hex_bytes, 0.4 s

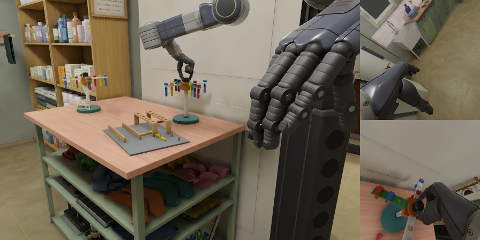R 33 182 1387, 2 100 1, 94 -2 35, 13, tips 9 28 123, 17 66 125, 7 45 63, -10 42 56, -22 41 51. L 134 85 269, 0 100 0, 96 0 27, 96, tips 15 12 123, 21 -106 124, 4 -106 125, -13 -107 122, -28 -104 102. Base. Camera 1215, 0 28 96, 100 0 0

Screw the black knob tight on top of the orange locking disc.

8007FB7FF800800800D797446C08687E59438768008008007F48097F78008008007FB800802800800800000800800800800800800800800800800800800800800800800800800
